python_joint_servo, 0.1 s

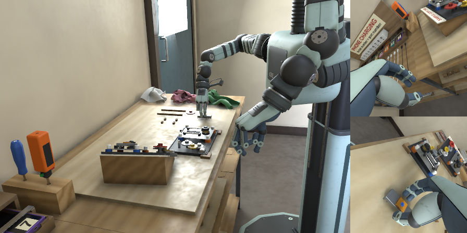R joints 110 95 57 123 53 -14 -130, 328 -317 34, -1 -4 -100, 36 93 -4, 33, tips 13 17 105, 20 63 106, 5 62 105, -9 34 56. L joints 165 10 -55 133 -36 -5 -42, 367 399 201, -1 -1 -100, -100 0 1, 20, tips 12 -23 104, 20 -56 106, 5 -55 105, -8 -34 55. Torso joints 683. Base. Camera 595 1012 527, -9 -93 -35, -99 12 -6
right.servo_j([1.912, 1.650, 1.003, 2.140, 0.925, -0.250, -2.264])
right.gripper.move(0.033)
right.move_thumb(0.013, 0.017, 0.105)
right.move_index(0.020, 0.063, 0.106)
right.move_middle(0.005, 0.062, 0.105)
right.move_ring(-0.009, 0.034, 0.056)
left.servo_j([2.878, 0.169, -0.952, 2.315, -0.624, -0.092, -0.726])
left.gripper.move(0.020)
left.move_thumb(0.012, -0.023, 0.104)
left.move_index(0.020, -0.056, 0.106)
left.move_middle(0.005, -0.055, 0.105)
left.move_ring(-0.008, -0.034, 0.055)
torso.move(0.683)
base.move(0.000, 0.000, 0.000)

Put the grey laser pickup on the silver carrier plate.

right.servo_j([1.896, 1.642, 0.981, 2.130, 0.892, -0.240, -2.278])
right.move_index(0.020, 0.063, 0.105)
right.move_middle(0.005, 0.063, 0.105)
right.move_ring(-0.008, 0.034, 0.055)
left.move_thumb(0.012, -0.023, 0.105)
left.move_middle(0.005, -0.056, 0.105)
